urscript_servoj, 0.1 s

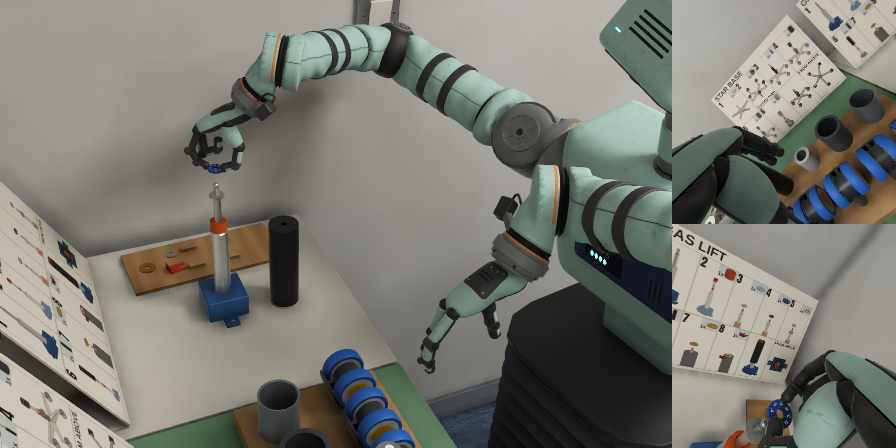R joints 48 98 -21 106 101 -96 101, 514 -457 269, 12 13 -98, 74 -67 0, 10, tips 14 23 91, 15 53 92, 5 38 53. L joints 132 49 -92 128 110 -92 136, 405 20 255, 0 0 -100, -100 0 0, 81, tips 13 10 103, 18 -89 104, 3 -89 105. Torso joints 206. Base. Camera 877 517 873, -42 -71 -56, -87 50 3
servoj([0.8375, 1.7090, -0.3704, 1.8514, 1.7590, -1.6687, 1.7693]) # right
rq_move(224) # right
set_thumb([0.014, 0.023, 0.091]) # right
set_index([0.015, 0.053, 0.092]) # right
set_middle([0.005, 0.038, 0.053]) # right
servoj([2.3113, 0.8628, -1.6043, 2.2291, 1.9124, -1.6131, 2.3752]) # left
rq_move(0) # left
set_thumb([0.013, 0.010, 0.103]) # left
set_index([0.018, -0.089, 0.104]) # left
set_middle([0.003, -0.089, 0.105]) # left
set_torso([0.206])
set_base([0.000, 0.000, 0.0000])

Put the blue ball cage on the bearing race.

servoj([0.8354, 1.7092, -0.3685, 1.8480, 1.7604, -1.6642, 1.7606]) # right
rq_move(255) # right
set_thumb([0.015, 0.029, 0.088]) # right
set_index([0.016, 0.047, 0.089]) # right
set_middle([0.005, 0.037, 0.053]) # right
